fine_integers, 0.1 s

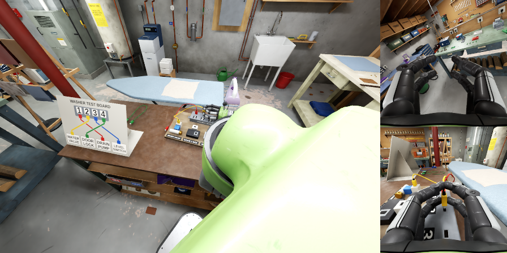R 422 -620 106, 94 35 -6, 35 -94 -1, 0, tips 18 -3 146, 18 6 146, -18 12 145, -18 -10 145. L 496 640 485, 54 83 -10, 71 -52 -48, 29, tips 18 23 147, 18 -23 146, -18 -23 146, -18 23 146. Base. Head -50 48. Camera 83 -61 669, 43 -51 -75, -77 -64 0
42163,-61968,10568,-20916,-3645,-19665,0,1812,-283,14647,1842,621,14601,-1842,1154,14533,-1842,-955,14523,49638,63972,48478,-17742,-4484,-12117,2938,1842,2278,14668,1842,-2259,14626,-1842,-2259,14626,-1842,2263,14625,0,0,0,-8730,8433

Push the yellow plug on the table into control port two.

42196,-61961,10468,-20914,-3644,-19665,0,1822,2800,12448,1842,-3537,11349,-1842,-2874,11706,-1842,2958,11722,49637,63958,48485,-17739,-4488,-12121,2938,1842,2278,14668,1842,-2259,14626,-1842,-2259,14626,-1842,2263,14625,0,0,0,-8730,8432
